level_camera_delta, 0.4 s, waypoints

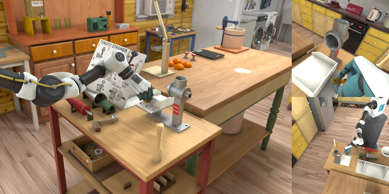R 25 504 1030, 23 93 28, 80 -2 -60, 5, tips 15 33 124, 16 60 125, 6 45 63, -10 43 55, -22 42 51. Base. Camera 620, 2 43 90, 100 -4 0

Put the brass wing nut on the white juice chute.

R499506500499500500495t502519494i503482494m500500500r500500500l500500500 B500500500
